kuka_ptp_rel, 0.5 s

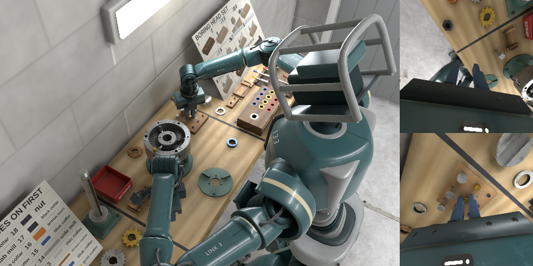R joints 78 31 -96 70 -96 75 -100, 551 -198 33, 0 0 -100, -64 -77 0, 11. L joints 120 73 -116 136 -82 86 107, 313 270 202, 0 0 -100, 72 -69 0, 30. Torso joints 387. Base. Camera -70 725 1219, 35 -55 -76, -85 -53 0

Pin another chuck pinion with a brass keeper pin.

R: PTP_REL {A1 2.62, A2 0.48, A3 0.80, A4 2.33, A5 0.81, A6 2.88, A7 1.44}
R: GRIP(0.0)
